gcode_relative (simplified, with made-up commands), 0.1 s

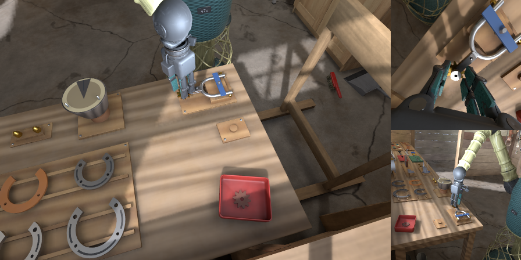R 620 -165 923, 0 0 -100, 85 53 0, 34. Base. Camera 1059 -192 1452, -46 6 -88, 20 98 -4

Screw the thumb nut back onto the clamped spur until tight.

G91 G1 X0.8 Y-0.3 Z0.2 A0.0 B0.0 C12.1 S33.9
